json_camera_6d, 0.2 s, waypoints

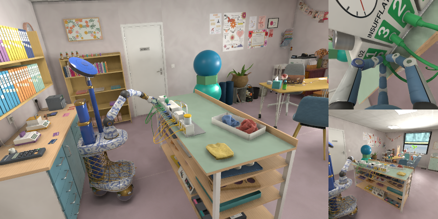R -97 -80 2307, 78 44 44, -53 85 10, 11, tips 0 -9 144, 14 7 146, -14 7 146. Base. Camera 1660, -8 -93 -36
{"arm": {"position": [-0.097, -0.080, 2.307], "rotation": [0.330, 0.309, -0.892, -0.525, 0.845, 0.099], "gripper": 0.011, "thumb": [0.000, -0.009, 0.144], "index": [0.014, 0.007, 0.146], "middle": [-0.014, 0.007, 0.146]}, "base": [0.000, 0.000, 0.000]}

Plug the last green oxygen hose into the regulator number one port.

{"arm": {"position": [-0.099, -0.077, 2.306], "rotation": [0.314, 0.308, -0.898, -0.439, 0.886, 0.150], "gripper": 0.022, "thumb": [0.000, -0.018, 0.145], "index": [0.019, 0.010, 0.145], "middle": [-0.019, 0.010, 0.146]}, "base": [0.000, 0.000, 0.000]}
